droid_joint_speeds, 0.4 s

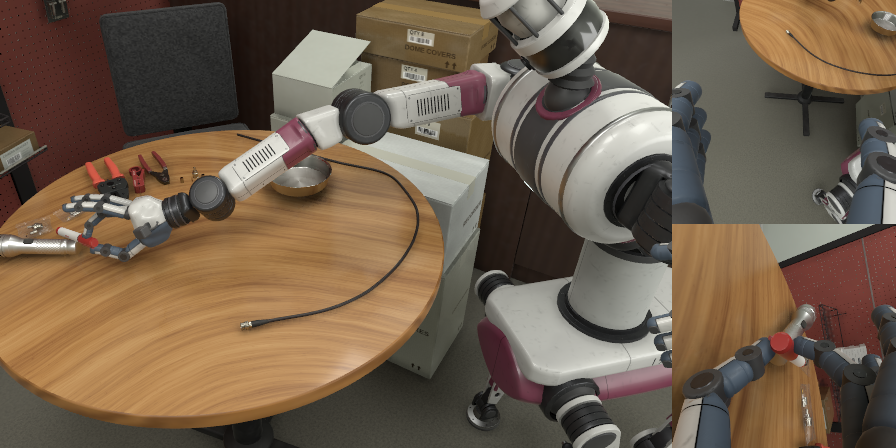R joints 130 -4 16 30 42 17 -38, 1060 -167 804, 96 -4 -28, 26 -29 92, 12, tips 0 -16 144, 23 77 145, 0 14 146, -23 78 145. L joints 139 137 125 131 146 77 -118, 370 406 1040, 69 -50 -52, -58 -81 2, 126, tips 0 76 145, 23 -74 147, 0 -74 147, -23 -74 147. Torso joints 20. Camera 829 780 1464, -19 -79 -58, -97 23 1

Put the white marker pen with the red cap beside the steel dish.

[-0.04, -0.08, -0.04, -0.07, 0.20, 0.10, -0.16, 1.00, 0.000, 0.000, 0.000, 0.000, 0.000, 0.000, 0.000, 0.000, 0.000, 0.000, 0.000, 0.000, 0.00, 0.00, 0.00, 0.00, 0.00, 0.00, 0.00, 0.00, 0.000, 0.000, 0.000, 0.000, 0.000, 0.000, 0.000, 0.000, 0.000, 0.000, 0.000, 0.000, 0.000]
